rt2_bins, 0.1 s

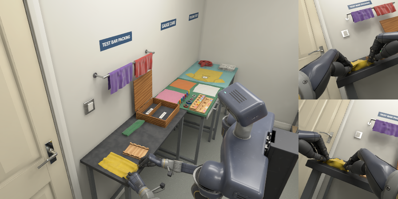R 548 -26 822, 72 47 -51, 58 2 82, 0, tips 14 47 124, 22 49 125, 6 51 127, -13 47 122, -28 49 109. L 546 68 823, 74 -44 -51, -57 -1 -82, 0, tips 14 -46 123, 22 -51 126, 3 -47 124, -13 -47 122, -28 -49 109. Base. Camera 6 772 1831, 45 -75 -48, -85 -52 1

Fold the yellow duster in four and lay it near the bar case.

0 128 128 128 128 128 128 255 128 126 130 128 130 129 128 128 128 128 128 128 128 128 128 128 128 128 128 128 128 254 128 130 130 128 127 129 128 128 128 128 128 128 128 128 128 128 128 128
